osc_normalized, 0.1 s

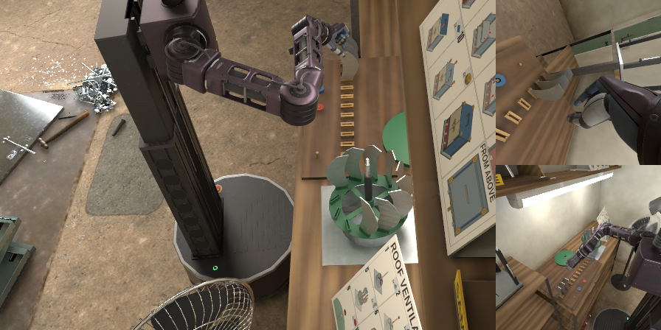R 474 33 191, 49 -8 -87, 22 98 3, 9, tips 12 24 105, 13 54 105, 5 36 62, -8 34 56, -18 33 50. Base. Camera 379 -1284 1356, -13 62 -77, 98 -2 -18

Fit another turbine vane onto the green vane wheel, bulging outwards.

[0.005, 0.076, -0.053, -0.016, 0.003, 0.043, 0.78, 0.000, 0.000, 0.000, 0.000, 0.000, 0.000, 0.000, 0.000, 0.000, 0.000, 0.000, 0.000, 0.000, 0.000, 0.000, 0.000, 0.000, 0.000]
